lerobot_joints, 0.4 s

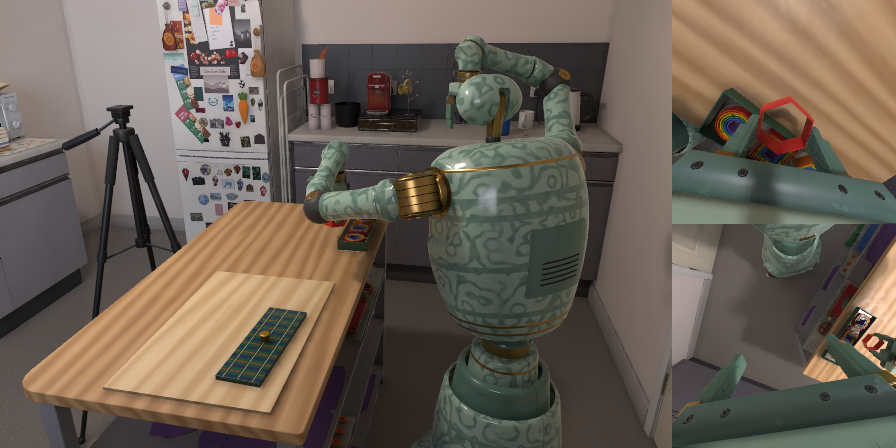R joints 151 34 -91 101 -95 135 -157, 387 -140 394, 0 0 -100, 0 100 0, 110. L joints 82 28 -55 80 119 -140 -8, 600 205 85, 1 1 -100, 97 -23 0, 66. Torso joints 224. Base. Camera -877 953 695, 83 -42 -36, -46 -89 -2
{"right_j1.pos": 150.7, "right_j2.pos": 34.3, "right_j3.pos": -91.1, "right_j4.pos": 101.0, "right_j5.pos": -95.4, "right_j6.pos": 134.8, "right_j7.pos": -157.2, "right_grip.pos": 100, "left_j1.pos": 81.7, "left_j2.pos": 28.2, "left_j3.pos": -55.2, "left_j4.pos": 80.0, "left_j5.pos": 119.2, "left_j6.pos": -140.1, "left_j7.pos": -7.6, "left_grip.pos": 60, "t1.pos": 223.7, "forward.pos": 0.0, "left.pos": 0.0, "turn_left.pos": 0.0}

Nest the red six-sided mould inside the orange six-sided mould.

{"right_j1.pos": 150.7, "right_j2.pos": 34.3, "right_j3.pos": -91.0, "right_j4.pos": 101.0, "right_j5.pos": -95.4, "right_j6.pos": 134.7, "right_j7.pos": -157.1, "right_grip.pos": 100, "left_j1.pos": 85.9, "left_j2.pos": 10.4, "left_j3.pos": -56.4, "left_j4.pos": 60.9, "left_j5.pos": 108.6, "left_j6.pos": -134.6, "left_j7.pos": -11.0, "left_grip.pos": 57, "t1.pos": 223.6, "forward.pos": 0.0, "left.pos": -0.1, "turn_left.pos": 0.0}
